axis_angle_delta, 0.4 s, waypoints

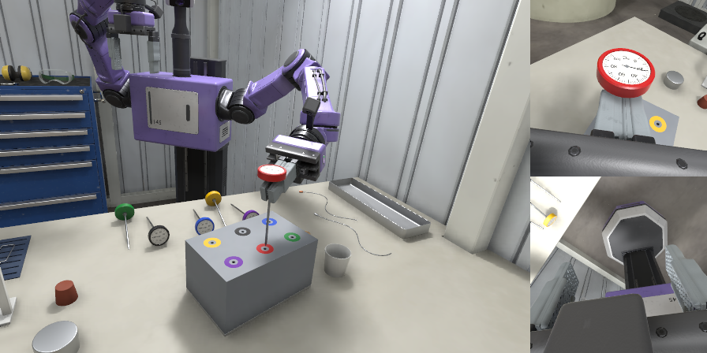R 419 64 1178, 0 0 -100, 0 -100 0, 94. L 715 491 1039, 91 -24 -34, -26 -97 0, 3. Camera 1179 581 1258, -90 -20 -38, -24 97 7

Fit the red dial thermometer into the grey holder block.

right position: 0.0 0.0 0.0
left position: 0.1 0.0 -1.1; gripper: 0.0
